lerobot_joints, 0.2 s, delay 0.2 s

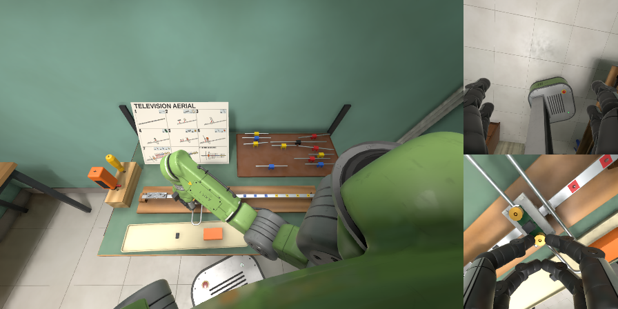R joints -31 -21 62 68 130 141 -50, 398 11 79, -3 6 -100, -88 -47 0, 11, tips 18 -14 146, 18 13 146, -18 7 144, -18 -6 143. L joints 100 -29 71 75 72 -161 135, 19 541 134, 0 0 -100, 96 -28 0, 126, tips 18 74 147, 18 -74 147, -18 -74 147, -18 74 147. Torso joints 797. Base. Head -25 55. Camera 97 -28 773, 52 -24 -82, -42 -91 0
{"right_j1.pos": -30.7, "right_j2.pos": -20.5, "right_j3.pos": 61.7, "right_j4.pos": 68.2, "right_j5.pos": 129.5, "right_j6.pos": 140.6, "right_j7.pos": -50.1, "right_grip.pos": 9, "right_thumb_x.pos": 17.7, "right_thumb_y.pos": -14.1, "right_thumb_z.pos": 146.3, "right_index_x.pos": 18.4, "right_index_y.pos": 13.0, "right_index_z.pos": 146.0, "right_middle_x.pos": -18.4, "right_middle_y.pos": 6.9, "right_middle_z.pos": 143.8, "right_ring_x.pos": -18.4, "right_ring_y.pos": -6.1, "right_ring_z.pos": 143.4, "left_j1.pos": 100.2, "left_j2.pos": -28.5, "left_j3.pos": 71.2, "left_j4.pos": 75.0, "left_j5.pos": 72.0, "left_j6.pos": -161.4, "left_j7.pos": 135.4, "left_grip.pos": 100, "left_thumb_x.pos": 18.4, "left_thumb_y.pos": 74.0, "left_thumb_z.pos": 146.6, "left_index_x.pos": 18.4, "left_index_y.pos": -74.1, "left_index_z.pos": 146.5, "left_middle_x.pos": -18.4, "left_middle_y.pos": -74.1, "left_middle_z.pos": 146.5, "left_ring_x.pos": -18.4, "left_ring_y.pos": 74.1, "left_ring_z.pos": 146.5, "t1.pos": 797.2, "forward.pos": 0.0, "left.pos": 0.0, "turn_left.pos": 0.0, "pan.pos": -25.0, "tilt.pos": 55.1}

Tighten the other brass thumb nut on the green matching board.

{"right_j1.pos": -30.8, "right_j2.pos": -24.8, "right_j3.pos": 70.3, "right_j4.pos": 60.4, "right_j5.pos": 129.9, "right_j6.pos": 138.6, "right_j7.pos": -90.4, "right_grip.pos": 14, "right_thumb_x.pos": 17.7, "right_thumb_y.pos": -16.7, "right_thumb_z.pos": 146.3, "right_index_x.pos": 18.4, "right_index_y.pos": 16.2, "right_index_z.pos": 146.4, "right_middle_x.pos": -18.4, "right_middle_y.pos": 9.8, "right_middle_z.pos": 144.1, "right_ring_x.pos": -18.4, "right_ring_y.pos": -8.9, "right_ring_z.pos": 143.6, "left_j1.pos": 100.2, "left_j2.pos": -28.5, "left_j3.pos": 71.2, "left_j4.pos": 75.0, "left_j5.pos": 71.9, "left_j6.pos": -161.4, "left_j7.pos": 135.4, "left_grip.pos": 100, "left_thumb_x.pos": 18.4, "left_thumb_y.pos": 74.0, "left_thumb_z.pos": 146.6, "left_index_x.pos": 18.4, "left_index_y.pos": -74.1, "left_index_z.pos": 146.5, "left_middle_x.pos": -18.4, "left_middle_y.pos": -74.1, "left_middle_z.pos": 146.5, "left_ring_x.pos": -18.4, "left_ring_y.pos": 74.1, "left_ring_z.pos": 146.5, "t1.pos": 797.2, "forward.pos": 0.1, "left.pos": 0.0, "turn_left.pos": 0.0, "pan.pos": -25.0, "tilt.pos": 55.1}
